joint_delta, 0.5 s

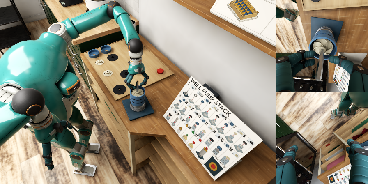R joints -14 104 61 126 -57 108 138, 254 -360 1135, 0 -1 -100, 0 100 -1, 126, tips 0 -75 146, 12 74 147, -12 74 147. L joints 107 58 -89 102 -74 63 96, 480 73 985, 6 -26 -96, 85 51 -8, 30, tips 0 24 129, 12 -23 131, -12 -23 131. Torso joints 469. Base. Camera 558 -613 1730, -7 66 -75, 99 10 -1

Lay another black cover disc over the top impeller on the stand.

R501499501500500501500500 L502677475665485489545503t500501500i500498500m500498500 B500500500
